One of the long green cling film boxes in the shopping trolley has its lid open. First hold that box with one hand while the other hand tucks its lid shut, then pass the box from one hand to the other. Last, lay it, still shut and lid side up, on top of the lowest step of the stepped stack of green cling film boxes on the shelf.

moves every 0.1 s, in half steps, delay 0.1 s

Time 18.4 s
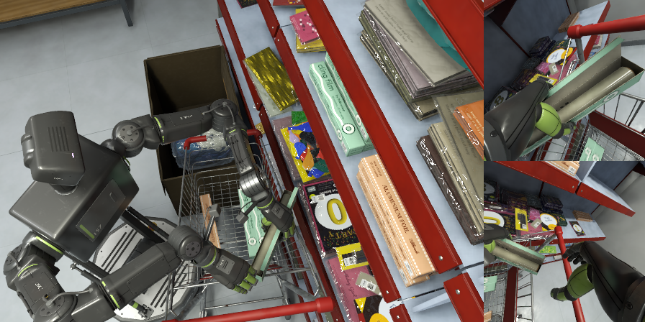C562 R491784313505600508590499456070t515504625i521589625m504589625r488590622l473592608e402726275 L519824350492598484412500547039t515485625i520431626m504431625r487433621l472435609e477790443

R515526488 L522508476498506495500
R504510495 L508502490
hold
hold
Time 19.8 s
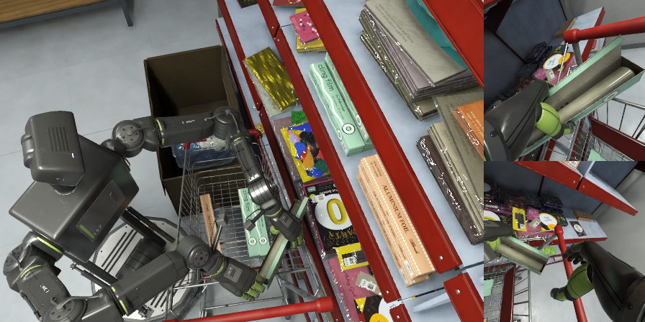C562 R495789311506599508590498456070t515504625i521589625m504589625r488590622l473592608e405730274 L524827345493598483414503551039t515485625i521431626m504431625r488433622l472435609e478792437

L496532494501504496500t498484498i500508498r500503499l500501500
L495530496t499484498m500504499l501501500
L497520497t499485498i500506499
L496512499t500485498i500506499m500503499r500502500
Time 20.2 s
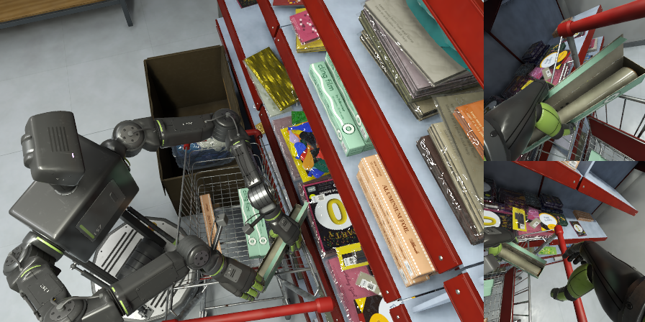C562 R495789311506599508590498456070t515504625i521589625m504589625r488590622l473592608e405730274 L524833344494598483415504553040t514486624i521432625m504432625r488433622l472434609e478795437

L496506499
L496502499t500486498
Lr500503499
hold
hold
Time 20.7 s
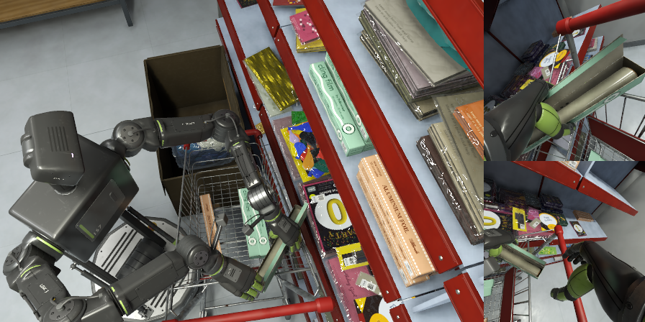C562 R495789311506599508590498456070t515504625i521589625m504589625r488590622l473592608e405730274 L523835344495598483415505553040t514486624i521431625m504431625r488433622l472434609e477796437

Lt500493499i500503499m500502499r500501500
Lt500499500i500499500m500500501r500500501l500499500
Lt500502500i500498500m500498500r500497500l500497500
Lt500504500i500496500m500495500r500495500l500496500
Lt500509500i500486500m500485500r500488499l500485500
Lt500516500i500478500m500478500r500481500l499477500
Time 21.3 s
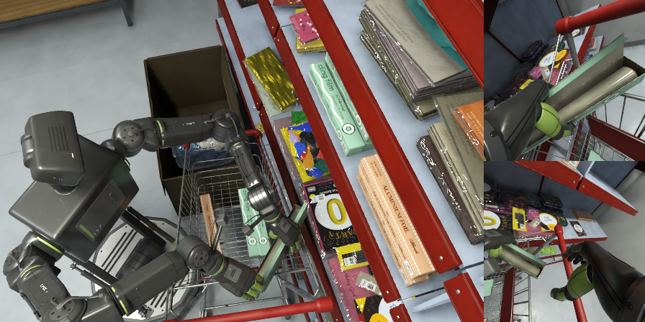C562 R495789311506599508590498456070t515504625i521589625m504589625r488590622l473592608e405730274 L523835344494598483415504553045t514489624i521429625m504429625r488430622l472432609e477796437

Lt501509500
Lt501503500i500491500r500487500l501490498
Lt501497500l501495498
Lt500498500
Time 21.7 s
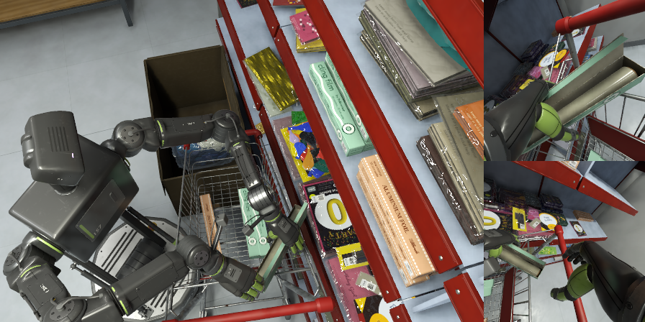C562 R495789311506599508590498456070t515504625i521589625m504589625r488590622l473592608e405730274 L523835344494598483415504553078t515501624i521408626m504409625r487412622l471410609e477796437

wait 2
L498496499
hold
L497492501
L497488503497500497500
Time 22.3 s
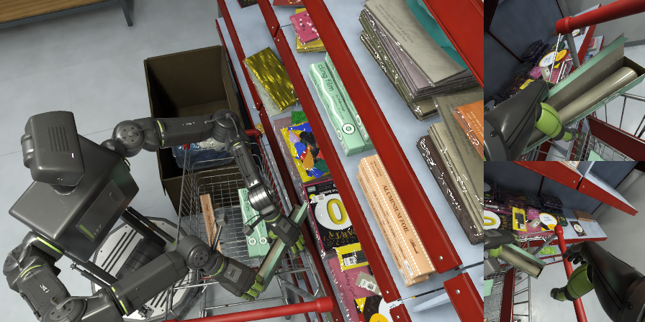C562 R495789311506599508590498456070t515504625i521589625m504589625r488590622l473592608e405730274 L523835344494598483415504553076t515499624i521408626m504408625r487407622l473407608e477796437

R497498501 L498478510492500493500
R499502504 L501464522486500491500
R510512514 L502456529481500487500
R523528530 L503460533476500483500
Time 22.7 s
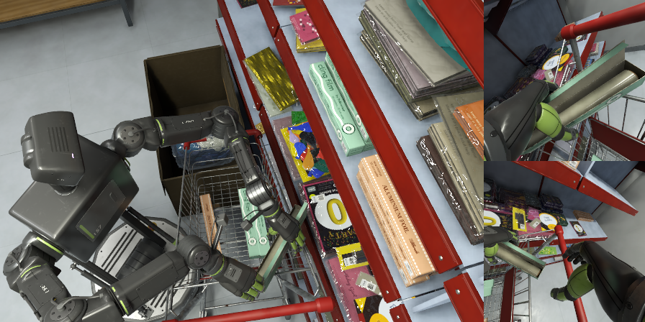C562 R495789311506599508590498456070t515504625i521589625m504589625r488590622l473592608e406730274 L524831346499597478415511552076t515499624i521408626m504408625r487407622l473407608e476795441

R536542543e546522544 L504468531473500480500
R545552552e552530555 L506476530472500477500
R550556556500498500500e559552553 L505482527472500477500
R551560559e562578546 L504486525471500479500
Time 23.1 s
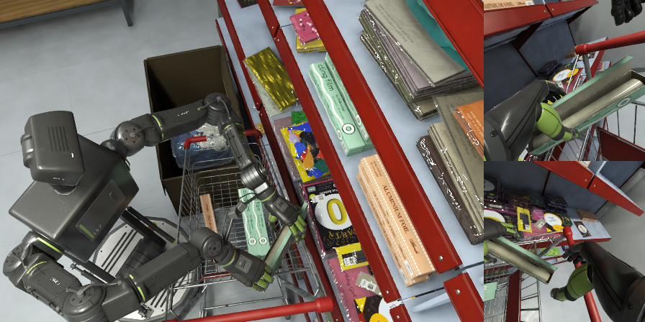C562 R502798320506599508590499456070t515504625i521589625m504589625r488590622l473592608e414735283 L526824352512591460418532548076t515499624i521408626m504407625r487407622l473407608e469794454

R545552552e553584541 L501488520476500483500
R534542540e538570535 L498492512485500488500
R519524524e523544525
R505508510e510522512 L496496501
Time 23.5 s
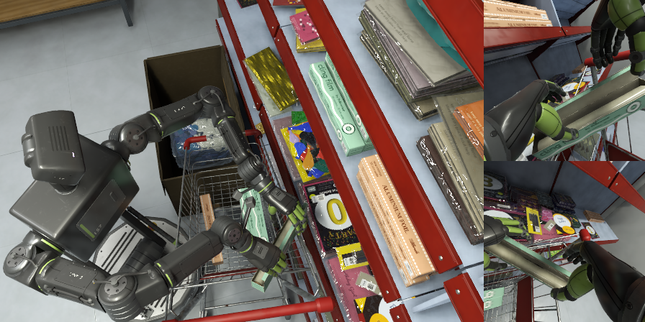C562 R512808331505600508590499457070t515504625i521589625m504589625r488590622l473592608e425750292 L527821356523581446423549541076t515499624i521408626m504407625r487407622l473407608e463796461

hold
hold
hold
R501510503e508516507
